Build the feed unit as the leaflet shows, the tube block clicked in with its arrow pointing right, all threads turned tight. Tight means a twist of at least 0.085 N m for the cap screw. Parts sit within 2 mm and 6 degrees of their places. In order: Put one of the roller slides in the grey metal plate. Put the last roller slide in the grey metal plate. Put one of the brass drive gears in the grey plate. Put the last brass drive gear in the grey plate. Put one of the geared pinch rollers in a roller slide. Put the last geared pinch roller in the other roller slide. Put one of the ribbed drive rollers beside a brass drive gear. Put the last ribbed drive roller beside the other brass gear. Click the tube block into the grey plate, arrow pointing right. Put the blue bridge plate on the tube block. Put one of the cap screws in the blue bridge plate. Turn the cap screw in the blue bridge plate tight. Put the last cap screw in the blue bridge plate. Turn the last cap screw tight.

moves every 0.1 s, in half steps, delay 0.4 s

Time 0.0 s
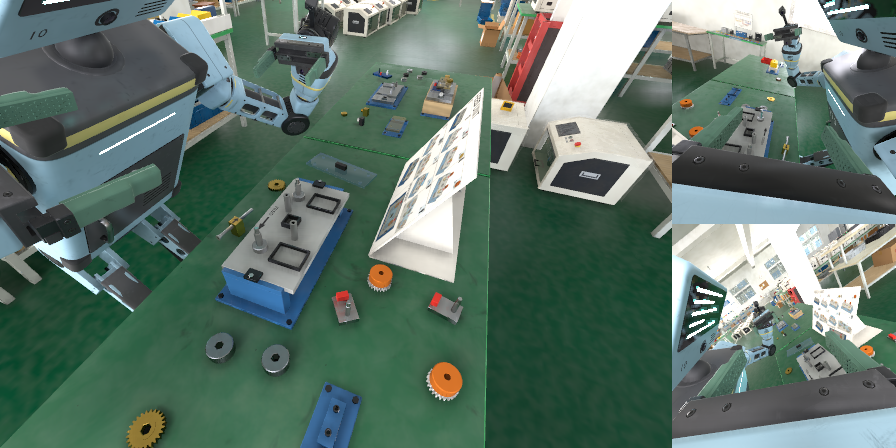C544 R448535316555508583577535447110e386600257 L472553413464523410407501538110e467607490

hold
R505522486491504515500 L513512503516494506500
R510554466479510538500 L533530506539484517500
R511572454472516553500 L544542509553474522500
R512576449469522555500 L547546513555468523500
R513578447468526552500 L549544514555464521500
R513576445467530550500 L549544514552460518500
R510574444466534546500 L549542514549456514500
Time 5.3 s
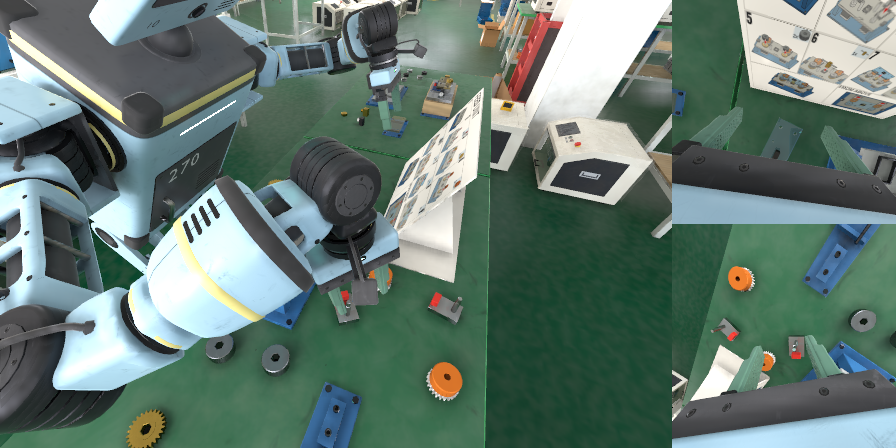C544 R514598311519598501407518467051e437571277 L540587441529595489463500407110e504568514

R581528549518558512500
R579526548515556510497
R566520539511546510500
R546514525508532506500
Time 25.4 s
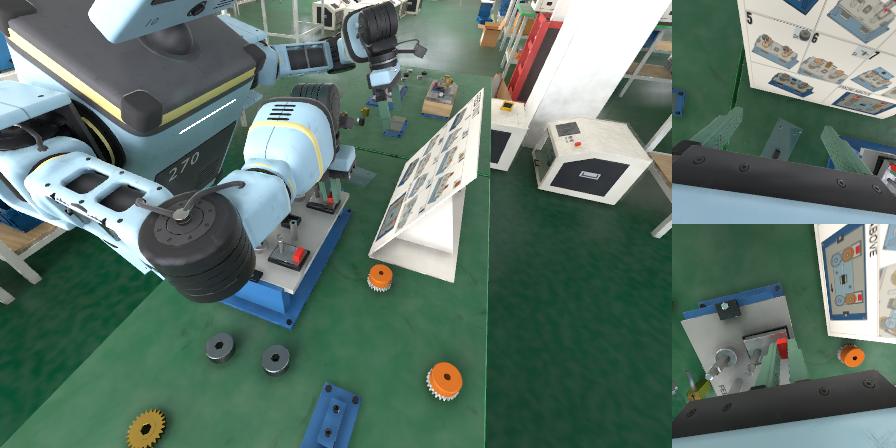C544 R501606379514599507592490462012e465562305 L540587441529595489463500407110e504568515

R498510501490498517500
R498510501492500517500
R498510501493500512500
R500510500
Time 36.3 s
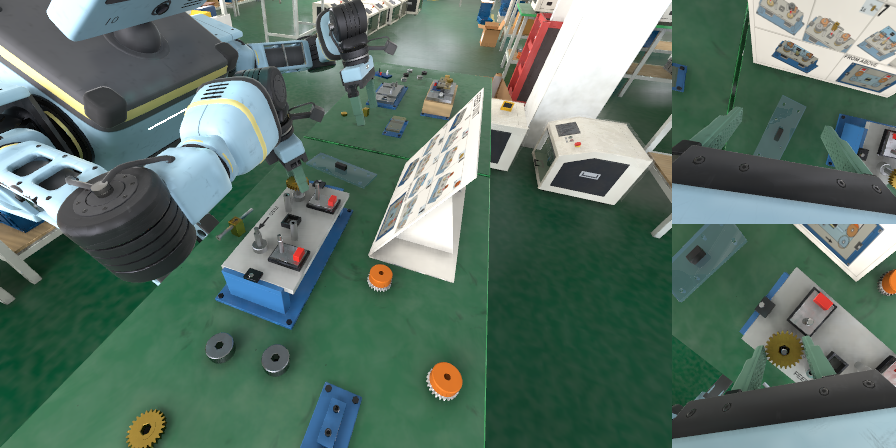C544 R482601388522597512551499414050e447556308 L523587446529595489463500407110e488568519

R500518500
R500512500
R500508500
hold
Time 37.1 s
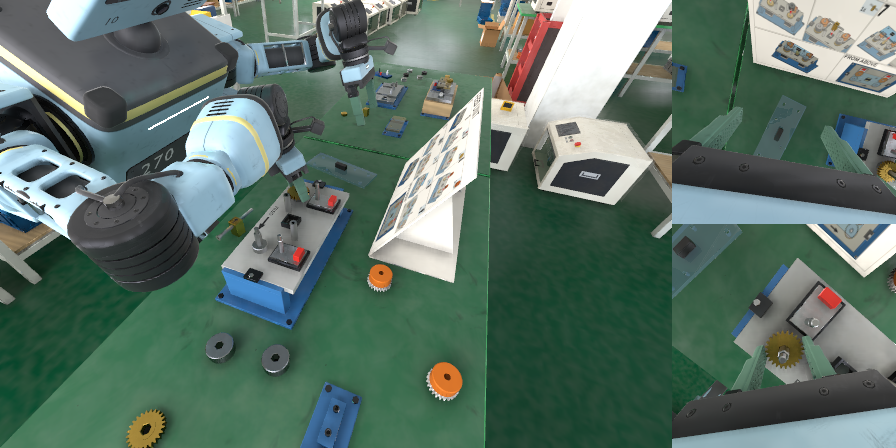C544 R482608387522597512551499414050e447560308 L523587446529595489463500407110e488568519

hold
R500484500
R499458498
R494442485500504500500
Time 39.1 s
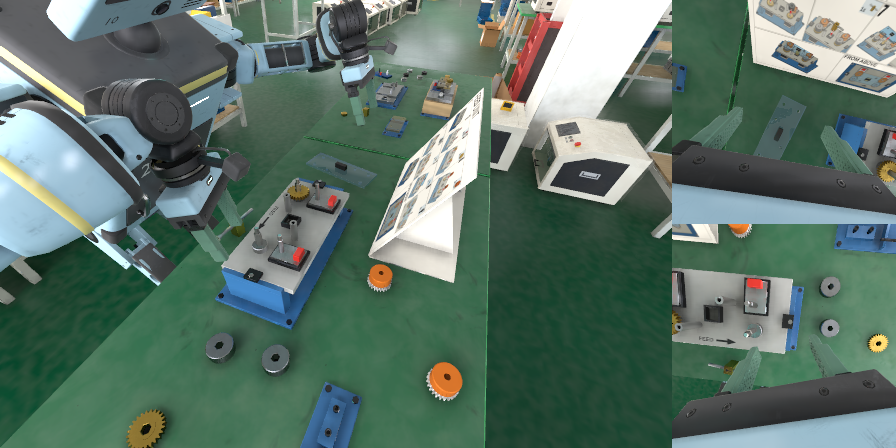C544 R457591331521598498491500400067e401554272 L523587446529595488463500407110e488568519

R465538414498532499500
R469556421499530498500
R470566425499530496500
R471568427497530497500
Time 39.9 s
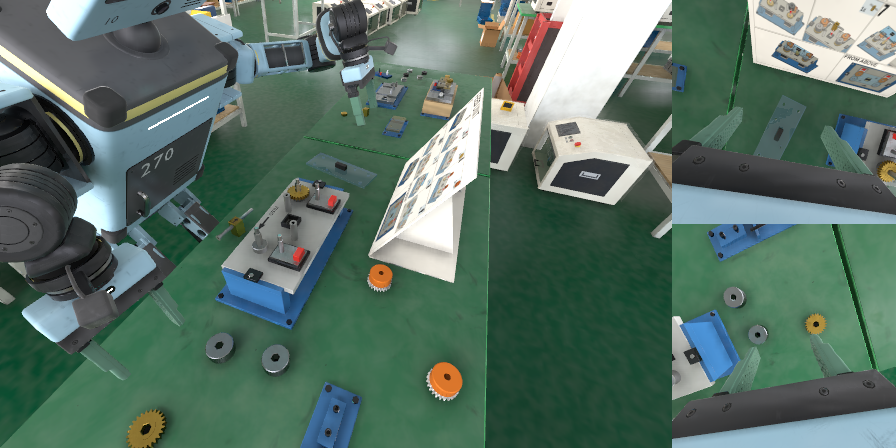C544 R440601291519597487446500416070e360561269 L523587446529595489463500407110e488568519

R495516489
R499508498
R500504500
hold
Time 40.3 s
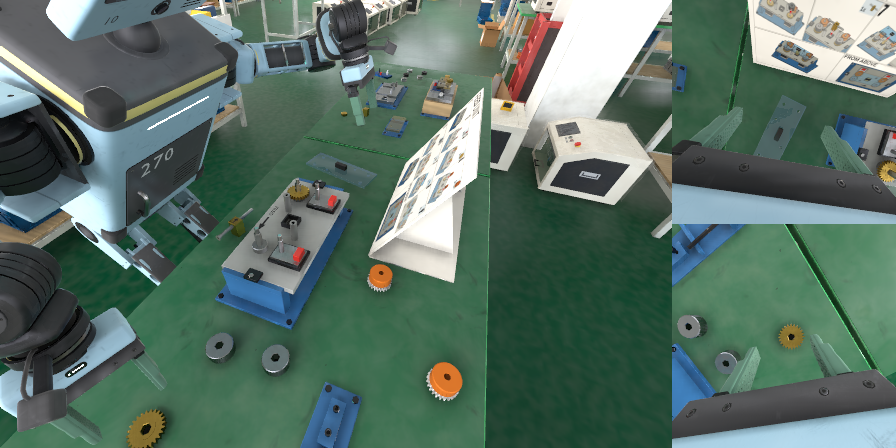C544 R434613277518597482431500428070e349562272 L523587446529595489463500407110e488568519

R500502500
hold
hold
hold
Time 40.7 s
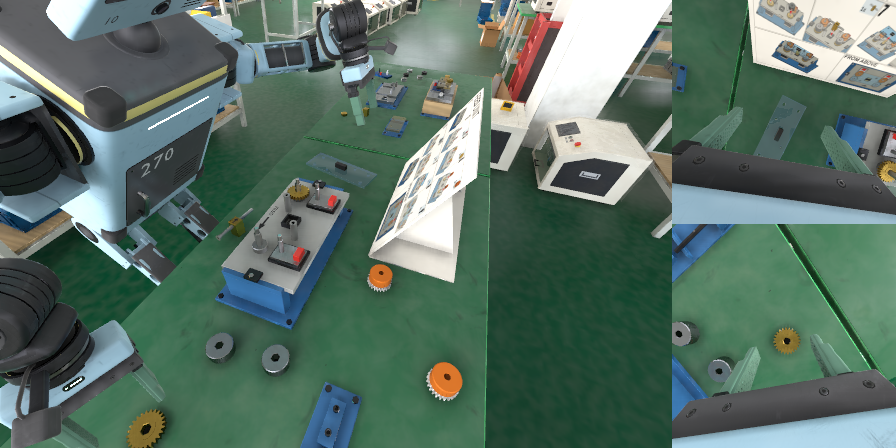C544 R433616276518597482430500429070e348562273 L523587446529595489463500407110e488568519

R501528502500502500500
R499558502
R499566502500502500500
R498558501
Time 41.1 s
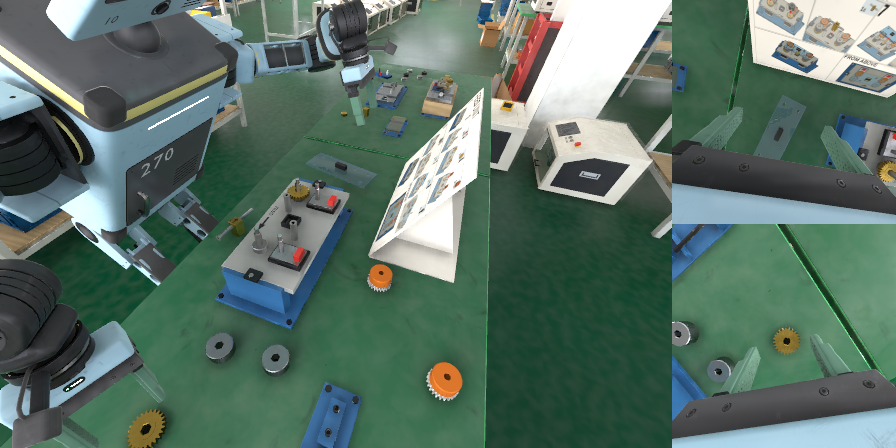C544 R433616276518597482430500429070e348562273 L523587446529595489463500407110e488568519

R500540500
R501524502
hold
hold
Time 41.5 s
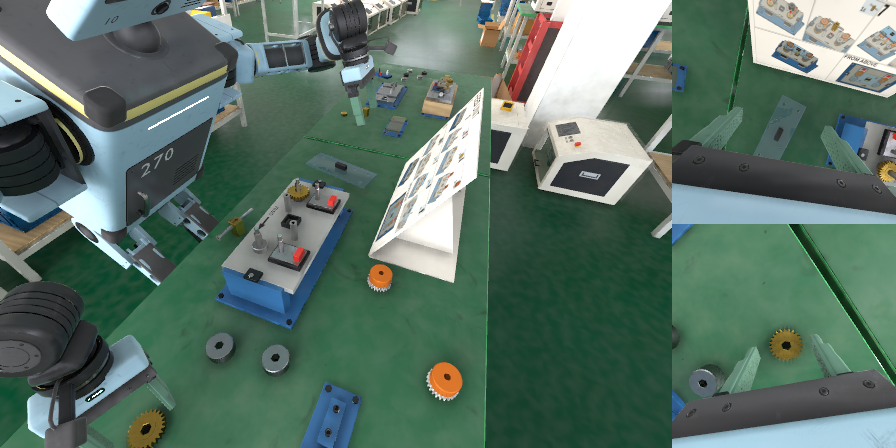C544 R433628276518597481429500430070e349563272 L523587446529595489463500407110e488568519

R500500500500500500466
hold
hold
hold
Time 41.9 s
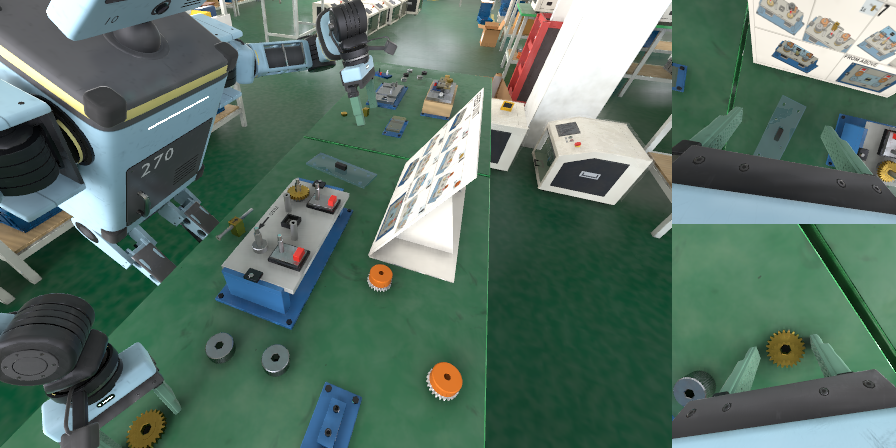C544 R433632276518597481429500430070e350563272 L523587446529595489463500407110e488568519

hold
hold
R507474517500496500500
R515448535500488500500
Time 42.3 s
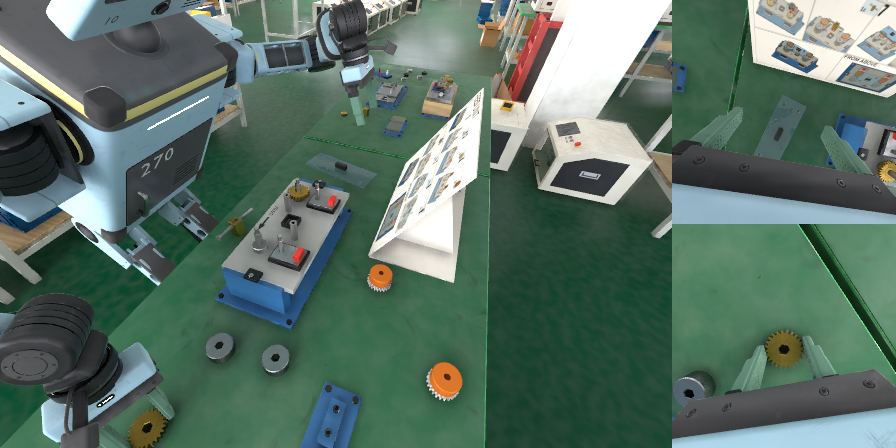C544 R433632276518597481428499430050e350563272 L523587446529595489463500407110e488568519

R525436555501482502500
R531436572501476502500
R533440578501474502500
R532440576501474502500e567492487
R534438576501474502500e576482488
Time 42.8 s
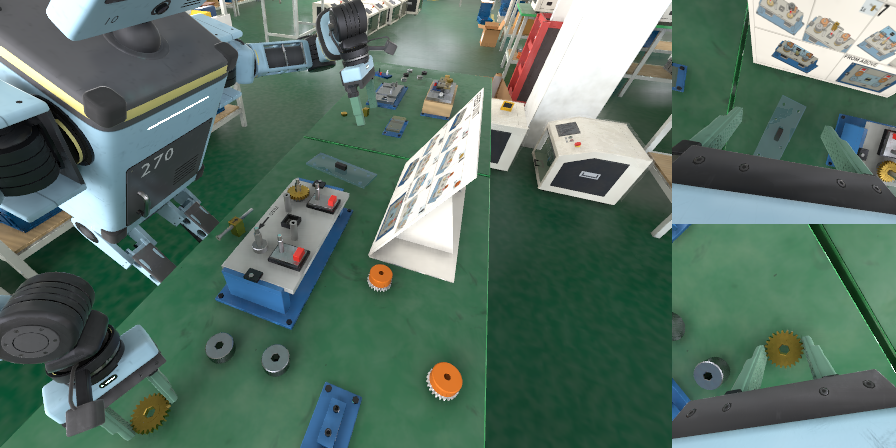C544 R436625281519597482433500426050e351563272 L523587446529595489463500407110e488568519

R535438578500474500500
R532442576500474500500
R535440578501474502500
R535438580500474500500
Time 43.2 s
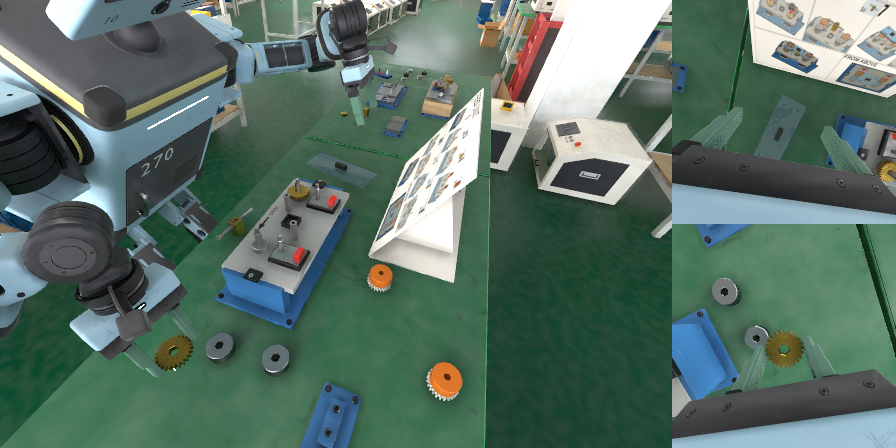C544 R443611298521597487449499414050e363563269 L523587446529595489463500407110e488568519

R535442578500474500500e589466516 Le500502500
R536450582502474499500e589462524
R539466587502472499500
R540494591499472498500
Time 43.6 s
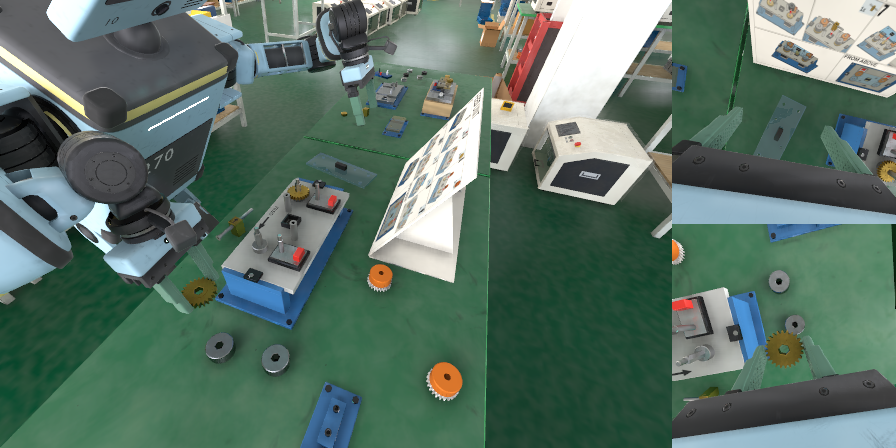C544 R451597316522597491467499406050e382559268 L523587446529595489463500407110e488568519

R540516589499474498500
R531522570501480498500
R521516548501486498500
R510512524
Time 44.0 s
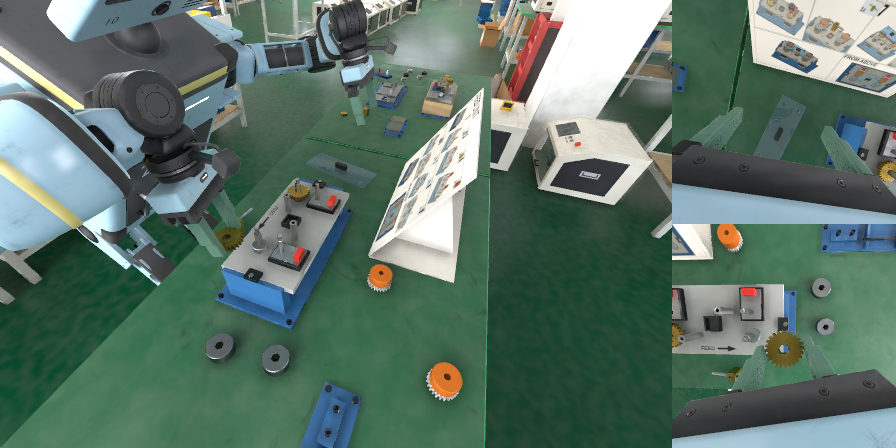C544 R460588334524597496487499401050e403552273 L523587446529595489463500407110e488568519

R502510506
R500506500
hold
R500500500
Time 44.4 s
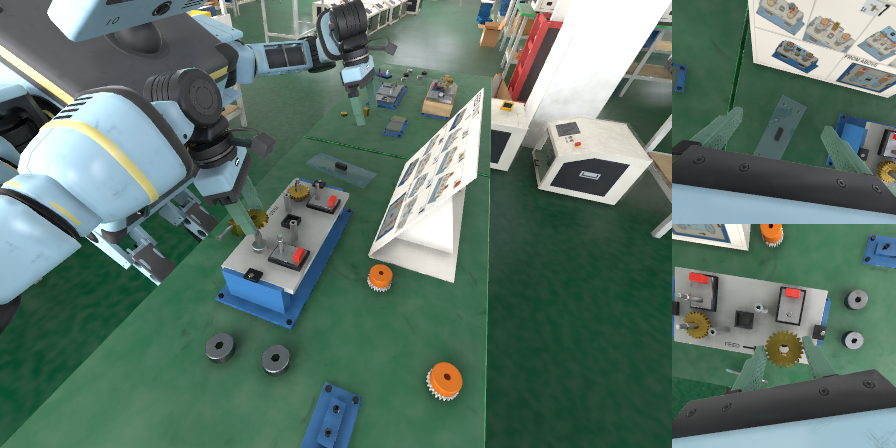C544 R466592348526597499501499400050e419552280 L523587446529595489463500407110e488568519

hold
hold
R498506499500502500500
R498512499502504499500
R500514500
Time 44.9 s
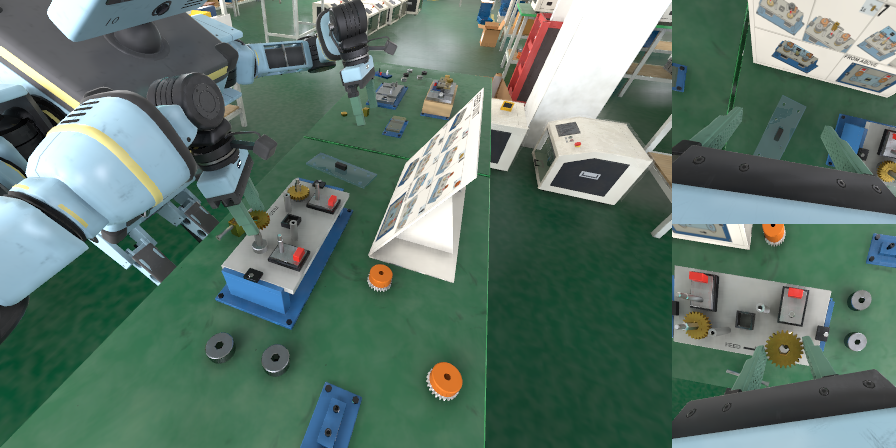C544 R467594348526597499501499400050e419553281 L523587446529595489463500407110e488568519

R500512500500502500500e497498497
R500516500
R500518500
R500516500
R500514500
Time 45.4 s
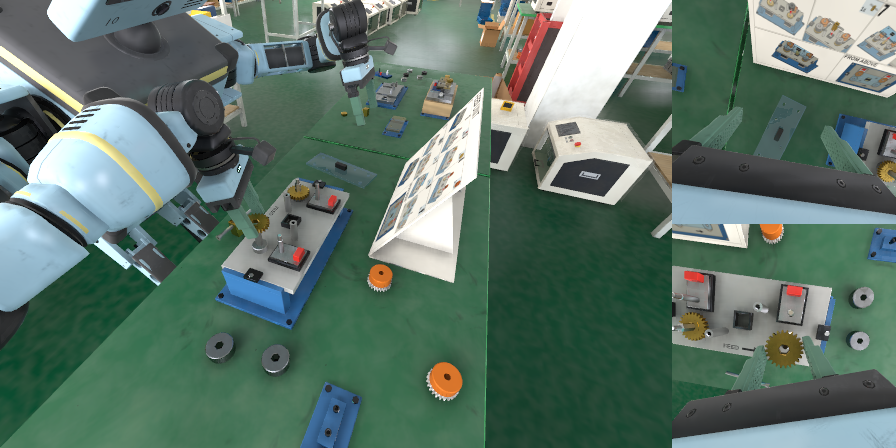C544 R466596348526597500499500400050e419555280 L523587446529595489463500407110e488568519

R500510500
R498508501
hold
hold
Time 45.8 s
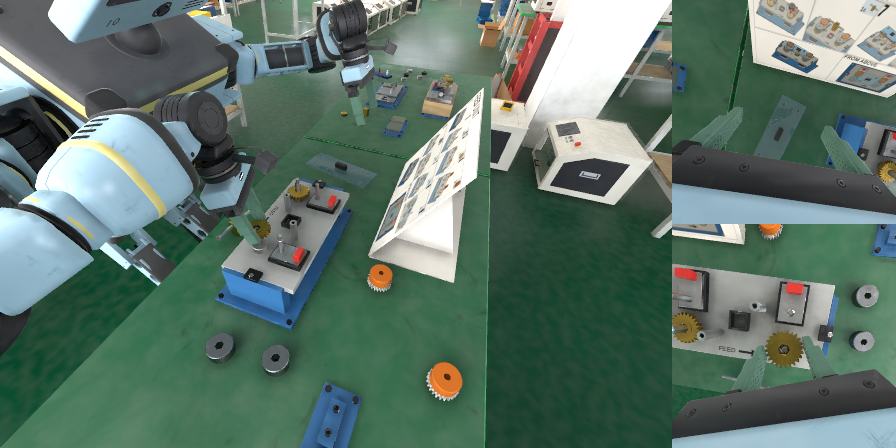C544 R466599348526597499498500400050e419556280 L523587446529595489463500407110e488569519

R501498502
hold
R501502502
R501516502
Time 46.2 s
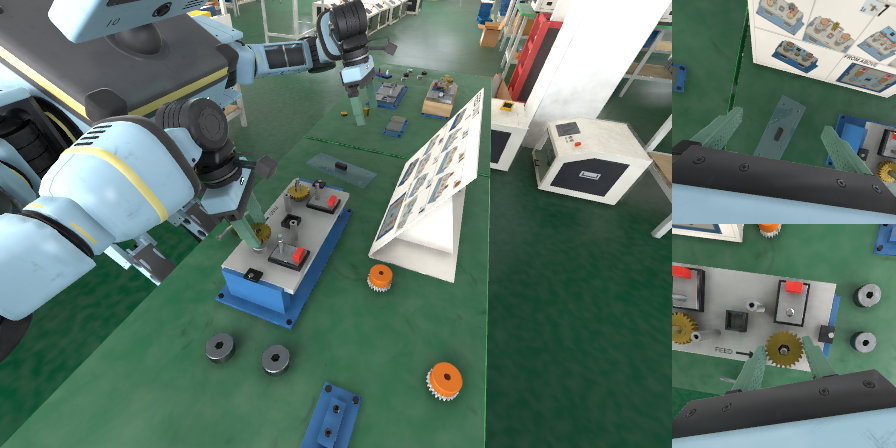C544 R466601348526597499498499400050e419557280 L523587446529595489463500407110e488569519

R499530502
R499528502
R501520502
R501512502
R501506502
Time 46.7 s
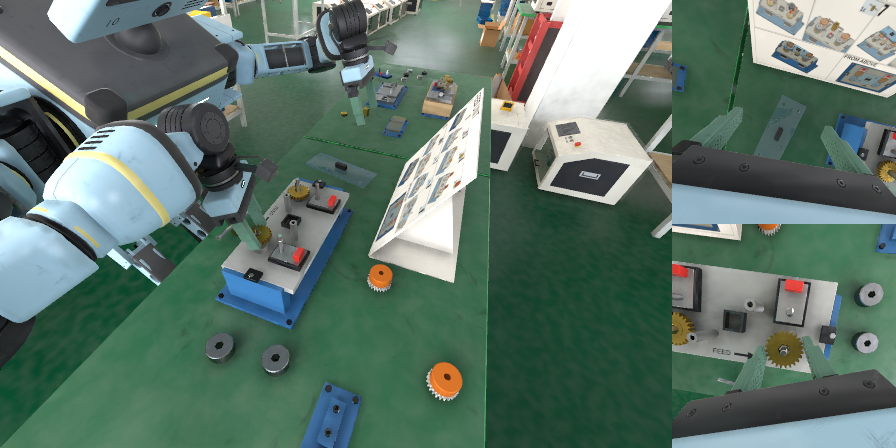C544 R466604348526597499498499400050e419558280 L523587446529595489463500407110e488569519

R501504502
hold
hold
R499502502502500501510
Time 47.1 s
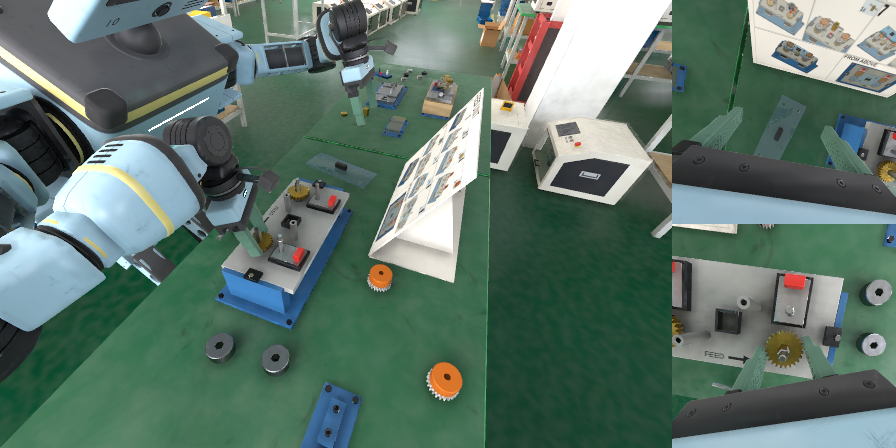C544 R466608348526597499498499400050e419560280 L523587446529595489463500407110e488569519

R501502502502500501508
R500502500
hold
R500486500
R500462500
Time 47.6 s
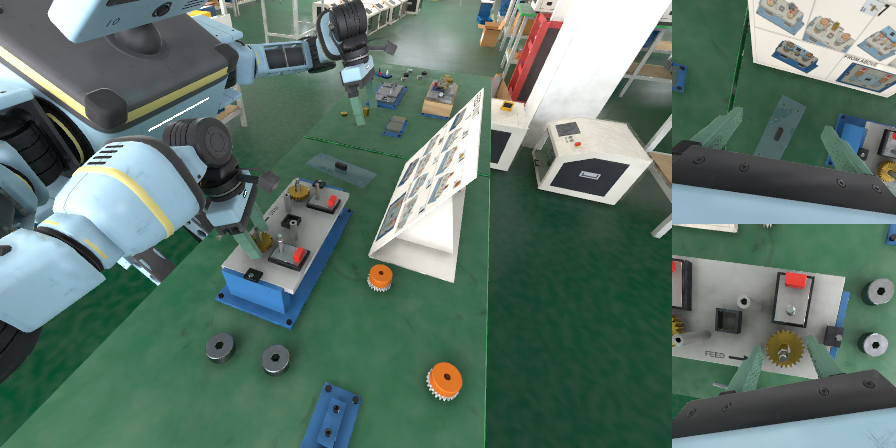C544 R466608348526597500498500400060e419561280 L523587446529595489463500407110e488569519

R518444499499500498500
R547438498499498496503
R571444496499498496500e526470520
R583456495498498494500e528476521
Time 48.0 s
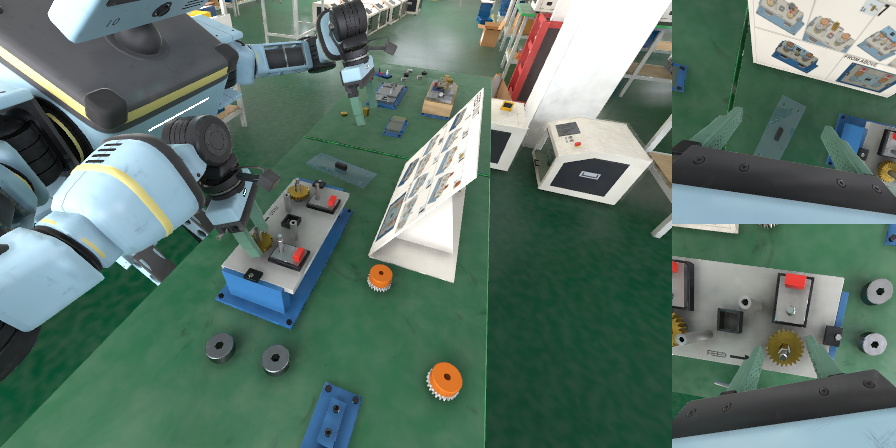C544 R466606348525597500498500400058e419560280 L523587446529595489463500407110e488569519

R588480496500498492500e531490525
R586514496500498494500e530512521
R586536496500498494504e530524521
R588544496500498492500e531528523
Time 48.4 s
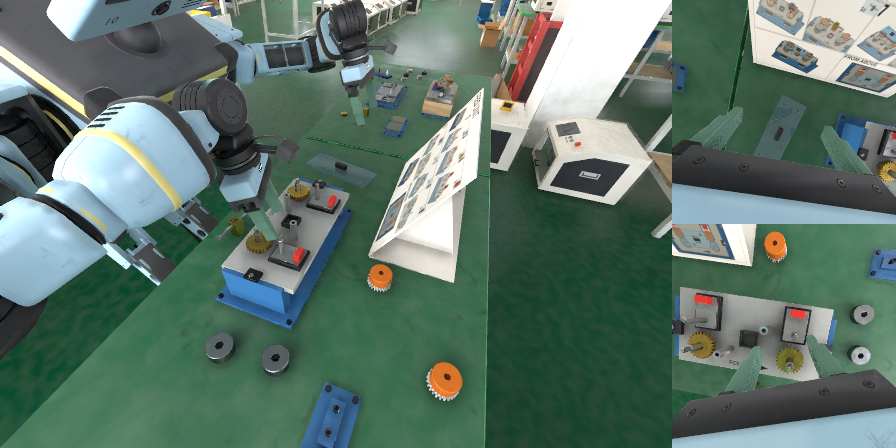C544 R478593347528596500499500400061e422554282 L523586446529595489463500407110e488568519

R588544496500498492500e529526523
R586546496500500494500e532526529
R586546496500500494500e530526529
R586546496500498494500
